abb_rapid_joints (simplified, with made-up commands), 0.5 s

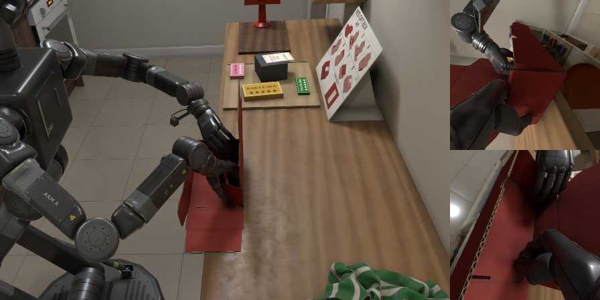R joints 50 27 -49 95 48 -73 -26, 538 -92 879, 27 -22 -94, 40 91 -10, 0, tips 17 36 124, 23 49 124, 4 47 123, -12 46 120, -24 47 108. L joints 53 46 -64 100 75 -30 -62, 543 103 898, 67 -14 -73, 4 99 -16, 4, tips 14 -37 123, 21 -55 124, 5 -57 126, -13 -59 121, -28 -62 109. Torso joints 301. Base. Camera 581 -1081 1746, -3 81 -58, 100 0 -5
T_ROB_R: MoveAbsJ [50.5,26.6,-48.6,94.7,48.0,-73.0,-25.8], v10, fine, tool0;
T_ROB_R: g_MoveTo 0.0;
T_ROB_R: Set_thumb [16.8,35.7,124.3];
T_ROB_R: Set_index [23.0,48.5,124.3];
T_ROB_R: Set_middle [4.1,46.6,123.2];
T_ROB_R: Set_ring [-11.8,45.7,120.0];
T_ROB_R: Set_little [-23.5,46.6,108.1];
T_ROB_L: MoveAbsJ [53.2,46.2,-64.1,100.4,74.7,-30.5,-61.9], v10, fine, tool0;
T_ROB_L: g_MoveTo 3.9;
T_ROB_L: Set_thumb [14.3,-37.1,123.4];
T_ROB_L: Set_index [20.9,-55.4,124.1];
T_ROB_L: Set_middle [4.6,-56.6,125.9];
T_ROB_L: Set_ring [-12.7,-59.3,121.5];
T_ROB_L: Set_little [-27.9,-61.8,109.1];
Set_torso [300.8];
Set_base [0.0,0.0,0.0];

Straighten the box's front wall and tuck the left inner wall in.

T_ROB_R: MoveAbsJ [49.5,26.3,-49.5,92.9,48.4,-72.8,-26.6], v40, fine, tool0;
T_ROB_R: Set_thumb [17.2,56.4,116.5];
T_ROB_R: Set_index [20.1,40.9,121.1];
T_ROB_R: Set_middle [4.1,45.7,122.6];
T_ROB_R: Set_ring [-11.8,46.8,120.1];
T_ROB_R: Set_little [-26.7,48.0,109.1];
T_ROB_L: MoveAbsJ [50.7,45.2,-64.8,97.2,77.3,-26.5,-66.9], v50, fine, tool0;
T_ROB_L: g_MoveTo 0.0;
T_ROB_L: Set_thumb [16.0,-51.8,118.3];
T_ROB_L: Set_index [20.8,-52.4,123.0];
T_ROB_L: Set_middle [4.2,-47.6,121.8];
T_ROB_L: Set_ring [-11.8,-57.2,120.4];
T_ROB_L: Set_little [-26.8,-59.4,108.7];
Set_torso [299.7];
Set_base [-0.1,0.1,0.0];
